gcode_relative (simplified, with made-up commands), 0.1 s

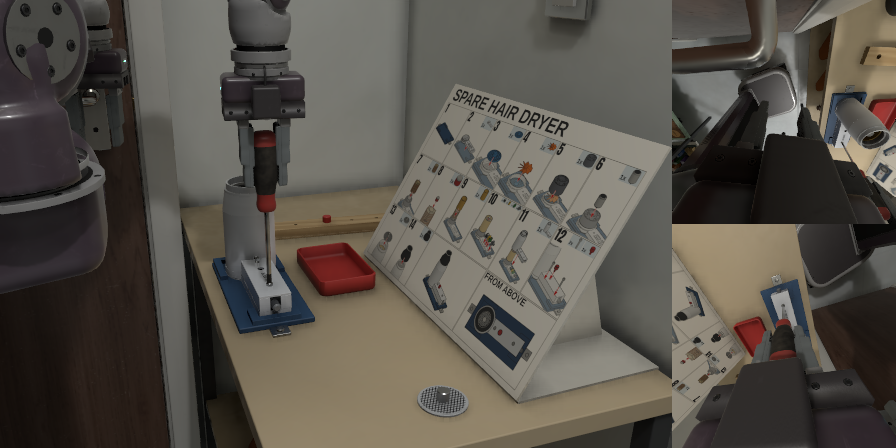R 369 -12 192, -1 0 -100, -92 39 1, 30. L 250 267 202, 0 0 -100, 86 -51 0, 43. Base. Camera -19 -718 429, 54 77 -35, 82 -57 0

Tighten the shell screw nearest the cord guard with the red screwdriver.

T1 G91 G1 X0.0 Y0.0 Z0.0 A0.0 B0.0 C-4.5 S0.0
